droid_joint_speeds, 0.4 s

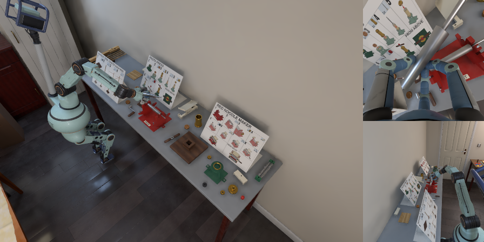R joints 75 36 68 62 69 63, 346 -576 219, 75 0 -67, -62 -38 -69, 15, tips 0 -25 147, 6 8 142, -7 8 142. Torso joints 196. Base. Camera -334 -1669 1396, 44 48 -76, 72 -70 -2

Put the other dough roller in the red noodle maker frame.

[0.12, 0.35, -0.10, 0.32, 0.01, 0.29, 1.00, 0.000, 0.000, 0.000, 0.003, 0.000, 0.003, -0.003, 0.000, 0.003, 0.000, 0.000, 0.000, 0.000]
